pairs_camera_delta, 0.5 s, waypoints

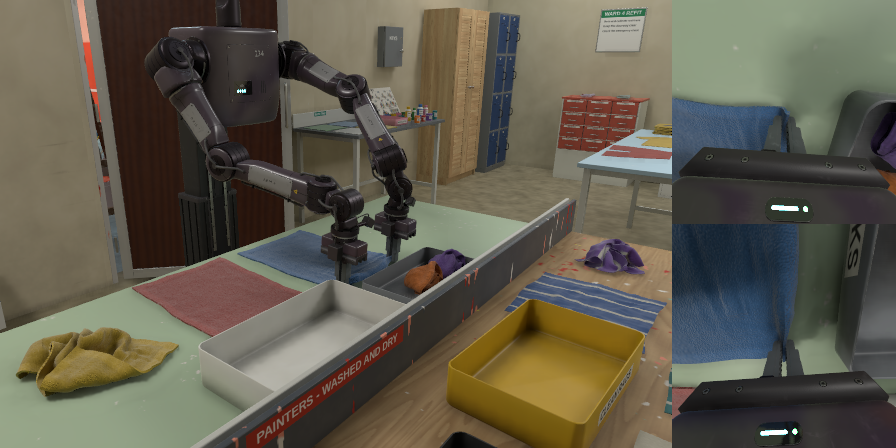R 15 148 1287, -4 94 35, 77 25 -58, 6. L 160 93 1456, -4 93 36, 77 26 -58, 7. Base. Camera 562, 0 -95 -31

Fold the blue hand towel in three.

R: position x=-62 y=-86 z=+23 rotation rx=-8.8 ry=+3.2 rz=-9.8 grip=+1 | L: position x=-62 y=-86 z=+26 rotation rx=-9.0 ry=+2.9 rz=-10.1 grip=-2 | base forward=+0 left=+0 turn_left=+0.0
